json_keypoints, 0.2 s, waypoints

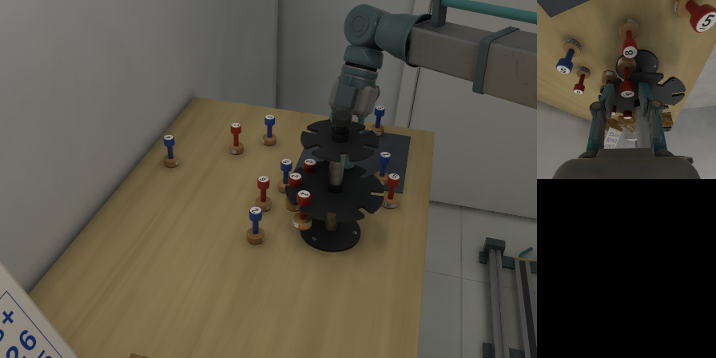R 624 -281 114, 11 41 -91, -97 26 0, 36. Base. Camera 526 562 664, 21 -79 -58, -96 -27 1
{"arm": {"points": [610.8, -330.4, 222.8, 650.8, -288.7, 113.9, 596.3, -274.1, 114.1]}, "base": [0.0, 0.0, 0.000]}

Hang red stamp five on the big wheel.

{"arm": {"points": [605.1, -342.2, 224.8, 645.2, -300.5, 115.9, 590.7, -285.9, 116.1]}}
